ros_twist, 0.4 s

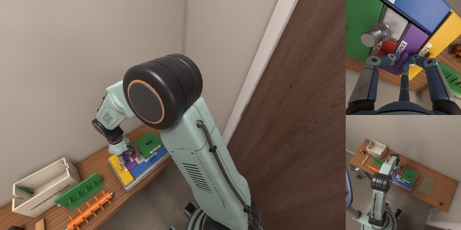R 438 86 71, 0 -2 -100, 2 100 -2, 11, tips 0 -17 146, 7 9 143, -7 9 143. Base. Head -45 40. Camera 34 150 635, 54 -54 -65, -71 -70 0

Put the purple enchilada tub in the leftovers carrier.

twist: {linear: {x: -0.001, y: -0.002, z: 0.006}, angular: {x: 0.00, y: 0.00, z: 0.00}}
gripper: {position: 0.030}
thumb: {thumb_x: 0.000, thumb_y: -0.016, thumb_z: 0.003}
index: {index_x: 0.029, index_y: 0.006, index_z: 0.010}
middle: {middle_x: -0.028, middle_y: 0.006, middle_z: 0.010}
cmd_vel: {linear: {x: 0.000, y: 0.000}, angular: {z: 0.000}}
head: {pan: 0.00, tilt: 0.00}
